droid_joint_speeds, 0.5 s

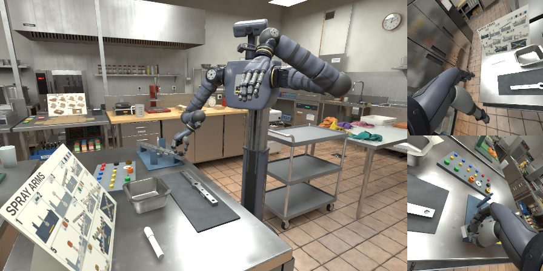R joints 13 34 -44 123 -4 -107 90, 417 -220 985, 1 1 -100, 70 -72 0, 21, tips 14 28 124, 23 64 125, 6 64 125, -10 43 56, -22 42 51. L joints 80 49 -52 108 62 -97 47, 563 238 1327, 0 0 -100, -100 0 0, 96, tips 15 12 123, 21 -106 124, 4 -106 125, -13 -107 122, -28 -104 102. Torso joints 891. Base. Camera 1281 565 1392, -78 -57 -26, -59 81 1

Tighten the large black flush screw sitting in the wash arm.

[0.01, 0.00, -0.01, -0.01, -0.01, -0.01, -0.02, 0.79, -0.004, -0.025, 0.006, 0.002, 0.011, 0.002, 0.000, 0.010, 0.002, 0.000, 0.000, 0.000, 0.000, 0.000, 0.000, 0.00, 0.00, 0.00, -0.01, 0.00, 0.00, 0.00, 0.00, 0.000, 0.000, 0.000, 0.000, 0.000, 0.000, 0.000, 0.000, 0.000, 0.000, 0.000, 0.000, 0.000, 0.000, 0.000, 0.000, 0.000, 0.000, 0.000]
